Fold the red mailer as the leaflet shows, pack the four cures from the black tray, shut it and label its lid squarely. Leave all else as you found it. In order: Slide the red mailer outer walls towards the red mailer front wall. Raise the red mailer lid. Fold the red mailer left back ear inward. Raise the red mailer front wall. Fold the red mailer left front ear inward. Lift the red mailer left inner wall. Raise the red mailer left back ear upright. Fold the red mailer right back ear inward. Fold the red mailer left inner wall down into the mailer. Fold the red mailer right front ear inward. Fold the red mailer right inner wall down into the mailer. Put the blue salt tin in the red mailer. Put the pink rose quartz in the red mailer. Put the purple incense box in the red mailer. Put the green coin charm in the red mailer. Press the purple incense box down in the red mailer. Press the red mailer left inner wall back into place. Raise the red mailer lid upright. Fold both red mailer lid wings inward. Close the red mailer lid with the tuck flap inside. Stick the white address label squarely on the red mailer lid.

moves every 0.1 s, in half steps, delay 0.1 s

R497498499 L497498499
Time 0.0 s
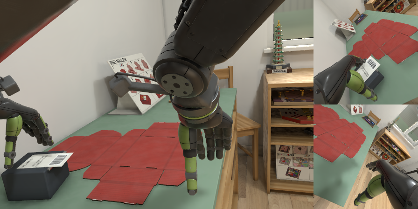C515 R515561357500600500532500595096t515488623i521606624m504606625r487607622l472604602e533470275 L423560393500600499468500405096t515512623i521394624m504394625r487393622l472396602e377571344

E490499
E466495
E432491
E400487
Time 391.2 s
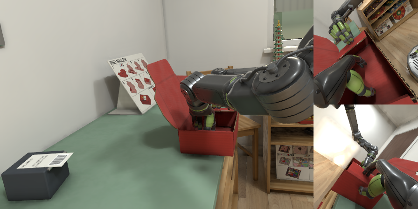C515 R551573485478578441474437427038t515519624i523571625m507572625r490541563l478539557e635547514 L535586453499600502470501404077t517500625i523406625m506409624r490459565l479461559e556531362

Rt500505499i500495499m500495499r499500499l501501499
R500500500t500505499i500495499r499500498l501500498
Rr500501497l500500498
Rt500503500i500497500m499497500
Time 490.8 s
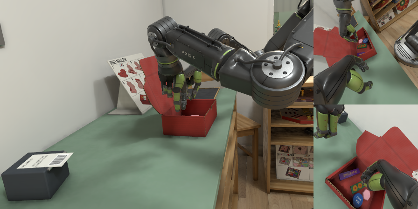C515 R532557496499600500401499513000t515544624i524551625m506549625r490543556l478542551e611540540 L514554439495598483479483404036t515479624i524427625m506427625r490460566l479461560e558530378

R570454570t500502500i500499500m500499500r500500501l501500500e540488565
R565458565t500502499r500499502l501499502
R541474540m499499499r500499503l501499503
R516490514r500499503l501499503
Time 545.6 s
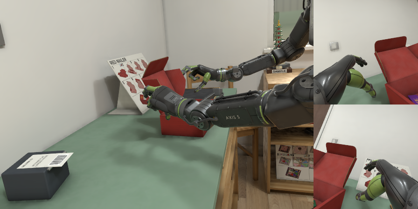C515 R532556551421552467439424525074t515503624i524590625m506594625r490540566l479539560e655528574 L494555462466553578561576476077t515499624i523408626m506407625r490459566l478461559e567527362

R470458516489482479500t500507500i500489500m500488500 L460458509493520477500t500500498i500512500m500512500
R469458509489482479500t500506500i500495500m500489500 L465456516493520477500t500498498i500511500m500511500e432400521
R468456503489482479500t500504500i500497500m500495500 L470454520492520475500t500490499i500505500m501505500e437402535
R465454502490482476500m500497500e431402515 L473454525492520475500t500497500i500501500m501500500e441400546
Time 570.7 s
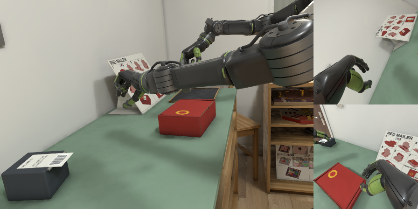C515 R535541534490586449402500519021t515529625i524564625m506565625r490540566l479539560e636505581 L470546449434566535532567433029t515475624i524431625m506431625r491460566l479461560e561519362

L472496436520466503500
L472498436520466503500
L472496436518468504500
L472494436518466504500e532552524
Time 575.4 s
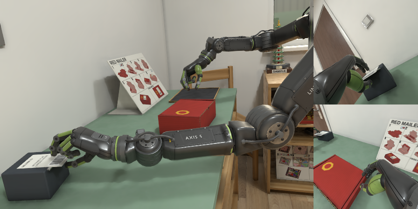C515 R535560534490586449402500519021t515529625i524564625m506565625r490540566l479539560e636523581 L437571403415553504553585497029t515475624i524431625m506431625r491460566l479461560e565563403

L504502500t500496500i500504500m500505500
Lt500496500i500504500m500505500
Li500504500m500505500
Lt500497500i500505500m500506500
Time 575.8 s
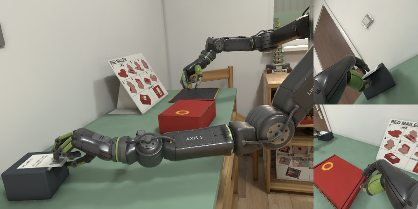C515 R535560534490586449402500519021t515529625i524564625m506565625r490540566l479539560e636523581 L437572403415553504553585497017t515470624i524437625m506438626r491460566l479461560e565563403

Lt500497500i500505500m500506500
Lt500496500i500505500m500506500
Lt500496500i500505500m500506499
L502498499t500496500i500505500m500501499
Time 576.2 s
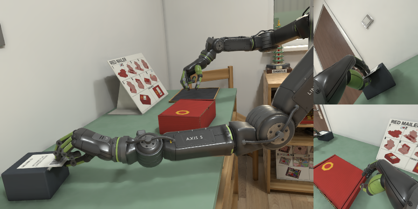C515 R535560534490586449402500519021t515529625i524564625m506565625r490540566l479539560e636523581 L437572403415553504553585498006t515465624i524444625m507444626r491460566l479461560e565563403

Lt500496500i500505500
Lt500496500i500501500
Lt500498499i499503499m500503499
Lt500494498i499505498m499505499r499500497l500500498
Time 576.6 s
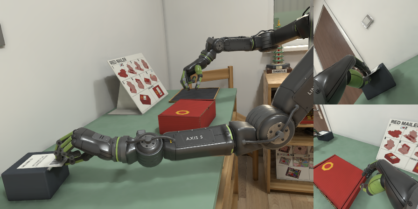C515 R535560534490586449402500519021t515529625i524564625m506565625r490540566l479539560e636523581 L437572403415553504553585498003t515463625i524445626m507445625r491460566l479461560e565563403

Lt500493497m499506498l500500497
Li499505498r500500497
L502500499t501494498r500500497l501500497
L508492498499500498500r500500497
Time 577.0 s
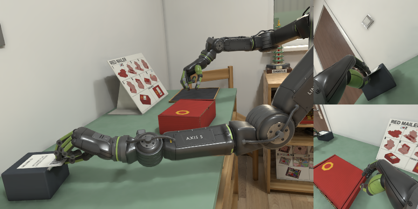C515 R535560534490586449402500519021t515529625i524564625m506565625r490540566l479539560e636523581 L437571403415553504553585498000t515461623i524446626m506446625r490460563l479461557e565563403

L518478495r500500497l500500498
L538454494i499505498r500500497l500500498
L555438494l500500498
L555444499i499504499r500499498l500499498
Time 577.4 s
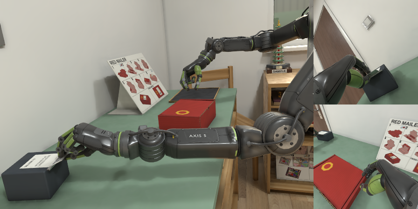C515 R535560534490586449402500519021t515529625i524564625m506565625r490540566l479539560e636523581 L442565402415553504553585497000t515460623i524448625m506448624r490460559l479461554e571564384

L543454500t500495499r500499498
L534456501i499503499l500499499
L533454499r500499499l500499499
L532450497
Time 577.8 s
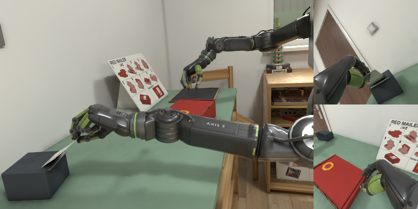C515 R535560534490586449402500519021t515529625i524564625m506565625r490540566l479539560e636523581 L452553402415553504553585497000t515460624i523449625m506448624r490459557l478459552e575560369

L528446497502500499500
L526446498i499504499m500503499r499499499l500499499
L522450500
L515468499
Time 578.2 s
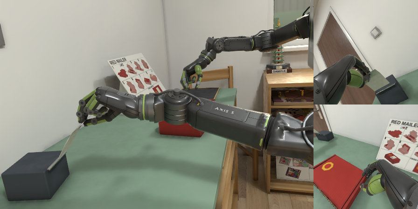C515 R535560534490586449402500519021t515529625i524564625m506565625r490540566l479539560e636523581 L456544402416553504553585498000t515460624i523449625m506448625r490458556l478458551e575554361

L506484499
Lt500493498m500504499r500499500
hold
L505498502
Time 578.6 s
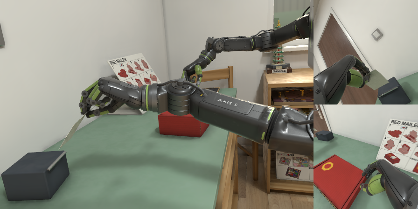C515 R535560534490586449402500519021t515529625i524564625m506565625r490540566l479539560e636523581 L458541402416553505553585498000t515461624i523449625m506449625r490457556l478458551e575553360

L530494527500504500500
L560490559500508500500
L575490576500508500500e517514498
L576490578500508500500
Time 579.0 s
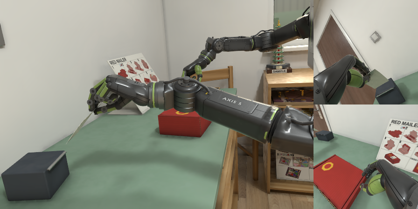C515 R535560534490586449402500519021t515529625i524564625m506565625r490540566l479539560e636524581 L466540410416553508553585496000t515461624i523449625m506449625r490457556l478458551e578555360

L573490577500510500500
L573490577500510500500
L574492579502510499500e506522521
L572492580502510499500e505522527
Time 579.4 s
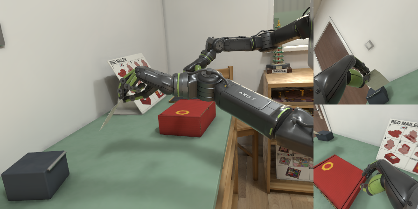C515 R535560534490586449402500519021t515529625i524564625m506565625r490540566l479539560e636524581 L481539427417554513553584492000t515461624i523449625m506449625r490457556l478458551e580559363

L571494581500510500500e503526537
L569496582501510502500e504530543
L567500582501510502500e503532550
L567500582500510500500e504532556
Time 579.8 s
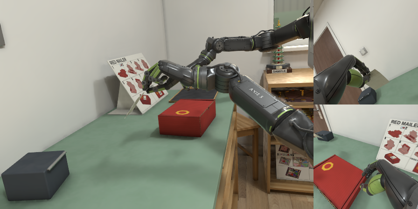C515 R535560534490586449402500519021t515529625i524564625m506565625r490540566l479539560e636524581 L496538445418553519552585489000t515461624i523449625m506449625r490457556l478458551e581566372

L565502583500510500500e506530560
L564504584502510499500e508528563
L560506586502510499500e510528567
L560508586500510500500e513526570
